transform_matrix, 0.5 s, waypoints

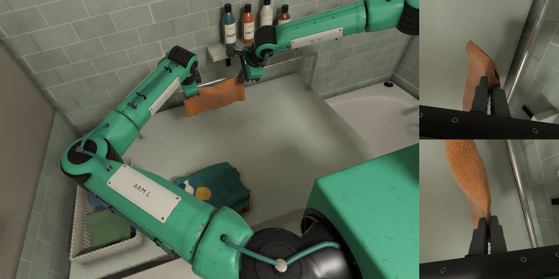R 735 45 281, 48 23 -85, 88 -12 46, 5. L 738 243 281, 46 -6 -89, 89 3 46, 5. Base. Camera 5 320 820, 66 -10 -74, -29 -95 -13
right matrix: -0.004 0.877 0.480 0.735 0.966 -0.121 0.227 0.045 0.257 0.465 -0.847 0.281; gripper: 0.005
left matrix: 0.003 0.888 0.460 0.738 0.997 0.030 -0.064 0.243 -0.071 0.459 -0.886 0.281; gripper: 0.005
base: 0.000 0.000 0.000

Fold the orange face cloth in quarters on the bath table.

right matrix: -0.001 0.878 0.478 0.730 0.966 -0.123 0.228 -0.017 0.259 0.462 -0.848 0.244; gripper: 0.000
left matrix: 0.004 0.888 0.460 0.733 0.997 0.030 -0.066 0.184 -0.072 0.459 -0.885 0.244; gripper: 0.004
